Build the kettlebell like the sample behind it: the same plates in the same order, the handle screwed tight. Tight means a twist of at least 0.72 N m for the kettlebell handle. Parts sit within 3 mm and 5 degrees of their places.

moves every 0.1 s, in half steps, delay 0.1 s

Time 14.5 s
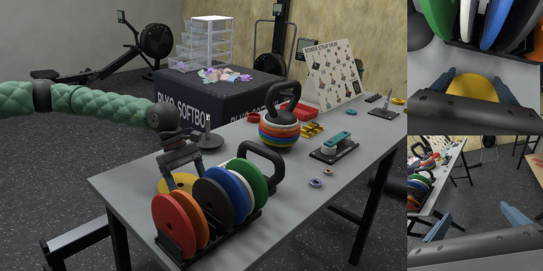C527 R543579261547556568582501443110e438639187 L487628416537583459425500434085e355589498

L465502540
L466502538
L464502538
L465504536e467492513
L465504540e468494511
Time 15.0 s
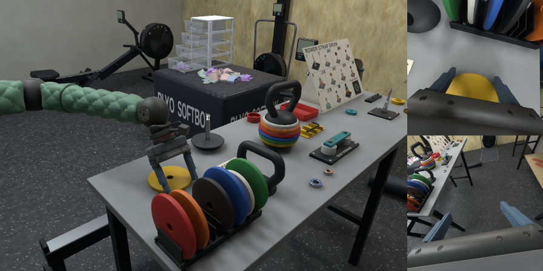C527 R543579262547556568582501443110e438639188 L479628425537583459425500434085e345588502

L466504538e469500509
L466504538
L466502538
L464504538
L464504538
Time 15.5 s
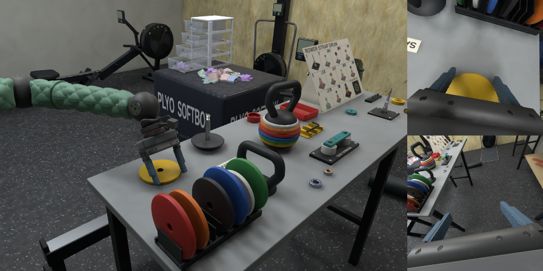C527 R543579262547556568582501443110e438639188 L471628435536583459425500434085e334588505

L464502538
L465502540
L466502538
L464502538
L467502536
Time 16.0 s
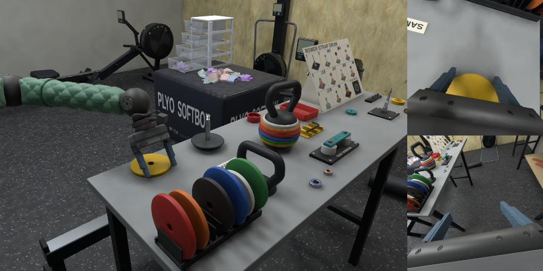C527 R543579262547556568582501443110e438639188 L463628443536584459425499434085e325588507

L467502536
L471502532e473496504
L475502525e481492504
L485500516
L493498508
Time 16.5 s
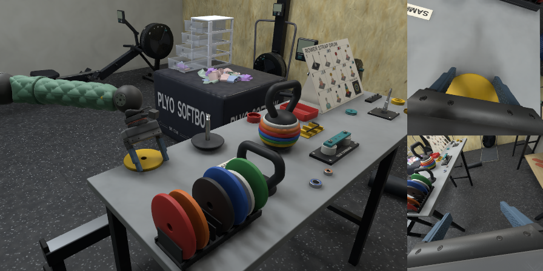C527 R543579262547556568582501443110e437639188 L457629450536584459425500434085e316586508

L497486503
L497470501
L489452506492496503500
L478444517483490506500
L470450527476486508500
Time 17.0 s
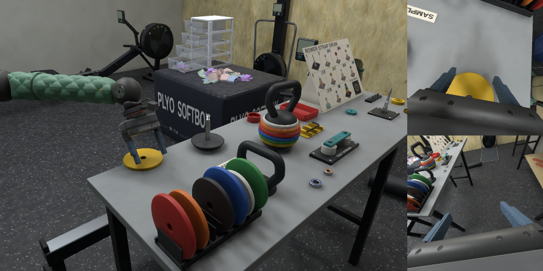C527 R543579262547556568582501443110e438639188 L455620453535582455428494431084e313583509

L464460531470486510495
L466472532468484511500
L470478529466484510489
L474486524468484511500
L475492520468484511495
